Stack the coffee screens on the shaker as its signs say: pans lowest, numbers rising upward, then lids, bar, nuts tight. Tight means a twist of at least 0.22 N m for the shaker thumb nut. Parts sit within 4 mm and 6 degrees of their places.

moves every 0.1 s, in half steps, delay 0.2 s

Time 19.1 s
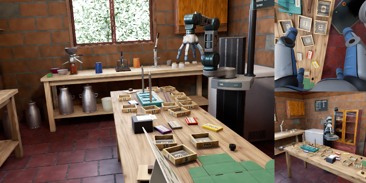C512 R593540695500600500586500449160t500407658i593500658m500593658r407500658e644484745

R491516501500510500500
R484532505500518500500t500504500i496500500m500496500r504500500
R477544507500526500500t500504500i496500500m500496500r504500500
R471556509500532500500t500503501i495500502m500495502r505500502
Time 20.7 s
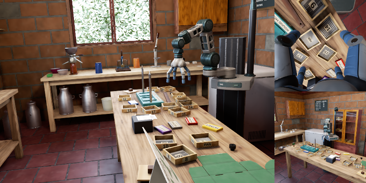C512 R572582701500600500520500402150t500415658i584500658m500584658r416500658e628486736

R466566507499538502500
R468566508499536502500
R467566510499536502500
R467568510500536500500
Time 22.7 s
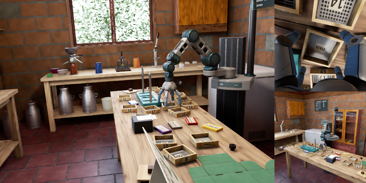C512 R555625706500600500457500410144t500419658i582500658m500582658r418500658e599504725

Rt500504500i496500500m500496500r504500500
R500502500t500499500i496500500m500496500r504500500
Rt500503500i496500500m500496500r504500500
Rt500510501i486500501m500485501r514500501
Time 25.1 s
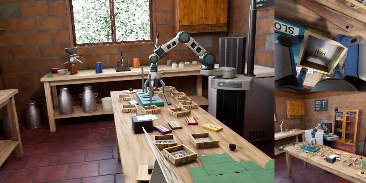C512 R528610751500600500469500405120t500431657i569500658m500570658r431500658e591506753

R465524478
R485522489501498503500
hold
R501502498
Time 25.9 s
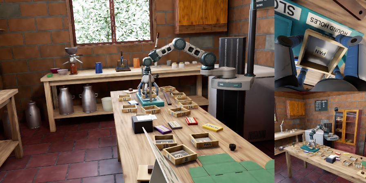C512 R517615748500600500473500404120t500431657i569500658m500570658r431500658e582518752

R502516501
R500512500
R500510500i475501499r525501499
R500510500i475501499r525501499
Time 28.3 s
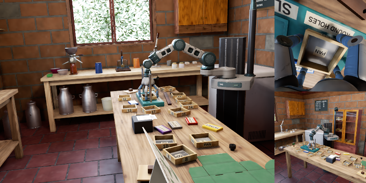C512 R517620748500600500473500404127t500427657i573500658m500573658r427500658e581520752

R507462511500498500500t500496500
R522456522500492500500
R544462532500482500500
R564474530500472500500
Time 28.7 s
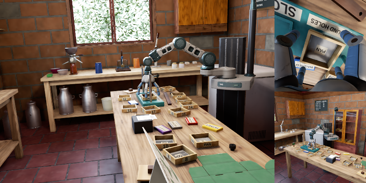C512 R518614749499600500474500403151t500415657i584500658m500585658r415500658e582517752

R576484511501466498500
R581492492501464498500
R581496479501464498500
R579498478501464498500
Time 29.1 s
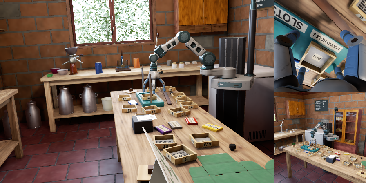C512 R532609753499600500494500400151t500415657i584500658m500585658r415500658e591505755

R574498477501466498500
R562498479501472498500
R546498484500480500500
R529500491498488499500
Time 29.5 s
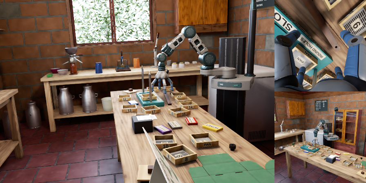C512 R547608748499600500519500402151t500415657i584500658m500585658r415500658e601496753

hold
R502500501501500498500
hold
hold
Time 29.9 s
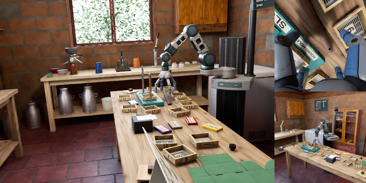C512 R552608746499600500527500404151t500415657i584500658m500585658r415500658e605494753

hold
hold
hold
R499498502
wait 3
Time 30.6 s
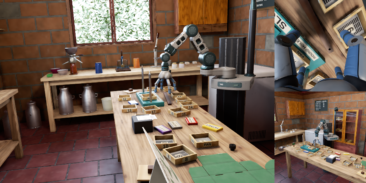C512 R552608746500600500526500404151t500415657i584500658m500585658r415500658e605494752

hold
B504500506
B512500516
B521501529
B529501541
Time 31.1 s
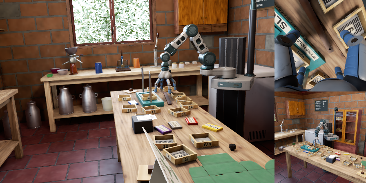C512 R552608746500600500527500404151t500415657i584500658m500585658r415500658e605494752

R501500496 B535502550
B541502557
R501500496 B547503564
B552503570
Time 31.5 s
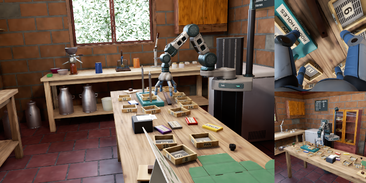C512 R551608720500600500538500407151t500415657i584500658m500585658r415500658e602494732

B555504575
R501500498 B556504576
B556504576
B555504574
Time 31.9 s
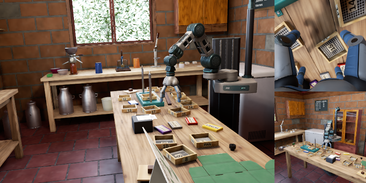C512 R556608671500600500556500417151t500415657i584500658m500585658r415500658e604494694

B553504572
B549503567
B544503559
B539502552
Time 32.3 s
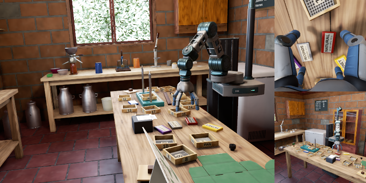C512 R573608621500600500574500433151t500415657i584500658m500585658r415500658e614494654

B532502543
R499500502 B524501532
R499498504 B516501521
R496498505 B508501510
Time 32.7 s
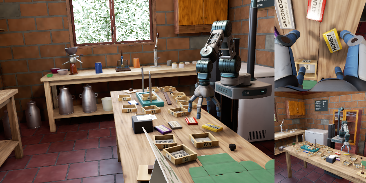C512 R592608588500600500584500446151t500415657i584500658m500585658r415500658e627494628

hold
hold
hold
hold
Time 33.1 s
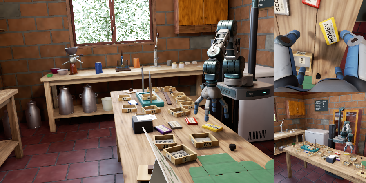C512 R596608581500600500586500449151t500415657i584500658m500585658r415500658e630494622

R496502492500498500500t500501500 B500500500
R489504482500496500500t500507502i491500502m500491502r509500502
R482508466500492500500t500503500i497500500m500497500r503500500
R476512452500488500500t500507501i490500502m500490502r510500502
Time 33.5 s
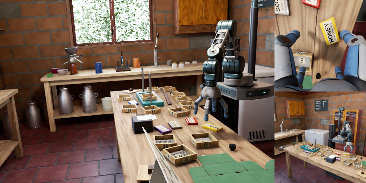C512 R596608581500600500586500449150t500415657i584500658m500585658r415500658e630494622

R467516436500484500500t500499499i502500499m500502499r499500499
R458520420500480500500
R453522410500478500500r496500498
R453526410499476502500t500498500
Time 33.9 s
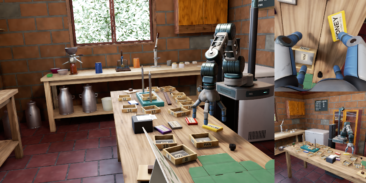C512 R591611572500600500590500456137t500421658i577500659m500578659r422500659e626500615

R458532420497480501500
R466536438497484501500
R479536463
R491532484
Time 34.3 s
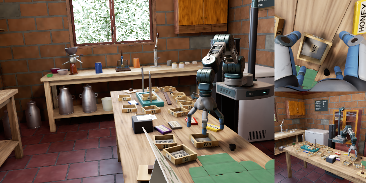C512 R581616554500600501596500471145t500418658i581500658m500582658r418500657e619515604

R498520495497500501500
hold
hold
hold
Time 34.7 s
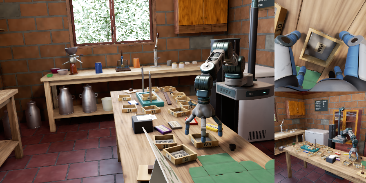C512 R578622549500600500597500475145t500418658i581500658m500582658r418500657e616524600

R500520500t500511500i489500500m500489500r512500500
R500540500
R500540500t500511499i489500499m500489499r512500500
R500526500t500510500i490500500m500490500r505500500
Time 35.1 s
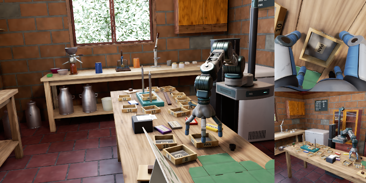C512 R578624549500600500597500475141t500420658i580500658m500580658r420500657e616524600

Rt500505500i496500500m500496500r505500500
R500504500t500501500i499500500m500499500r502500500
Rt500506500i490500500m500489500r512500500
Rt500513500i480500500m500479500r522500500
